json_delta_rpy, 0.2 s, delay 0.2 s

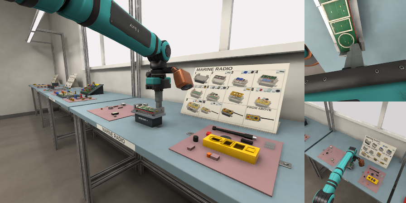R 691 186 87, 0 -1 -100, 100 7 0, 0. Camera 277 -254 216, 64 75 -18, 76 -65 -1

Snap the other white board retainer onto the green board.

{"arm": {"position": {"x": -0.8, "y": 0.1, "z": 0.7}}}
